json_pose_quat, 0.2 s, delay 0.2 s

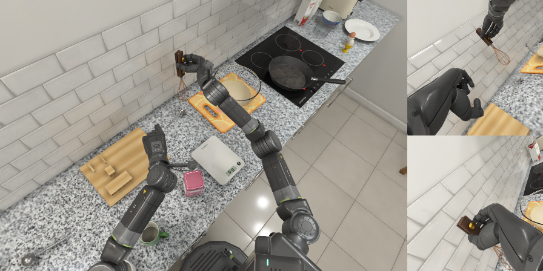R 752 -339 383, 91 33 -24, 34 -94 0, 21, tips 14 28 124, 21 65 125, 4 65 125, -13 64 121, -28 62 109. L 600 -92 252, 49 -28 -82, -71 41 -57, 18, tips 17 -24 107, 17 -70 108, 6 -44 74, -10 -40 66, -21 -39 59. Base. Camera 212 159 1046, 31 -42 -85, -70 -71 10
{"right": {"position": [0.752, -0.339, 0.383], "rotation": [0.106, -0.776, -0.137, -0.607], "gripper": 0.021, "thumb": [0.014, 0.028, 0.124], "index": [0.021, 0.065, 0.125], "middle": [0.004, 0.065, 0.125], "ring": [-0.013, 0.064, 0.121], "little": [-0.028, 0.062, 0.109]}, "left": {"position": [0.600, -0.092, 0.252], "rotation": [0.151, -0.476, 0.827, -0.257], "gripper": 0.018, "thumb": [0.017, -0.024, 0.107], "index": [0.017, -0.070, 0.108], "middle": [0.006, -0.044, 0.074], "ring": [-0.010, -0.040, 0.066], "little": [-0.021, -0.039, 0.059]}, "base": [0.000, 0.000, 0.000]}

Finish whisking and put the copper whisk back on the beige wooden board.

{"right": {"position": [0.752, -0.337, 0.384], "rotation": [0.106, -0.775, -0.138, -0.607], "gripper": 0.006, "thumb": [0.019, 0.064, 0.108], "index": [0.021, 0.043, 0.116], "middle": [0.004, 0.054, 0.121], "ring": [-0.012, 0.060, 0.119]}, "left": {"position": [0.600, -0.089, 0.252], "rotation": [0.151, -0.476, 0.827, -0.258]}, "base": [-0.001, 0.014, 0.010]}
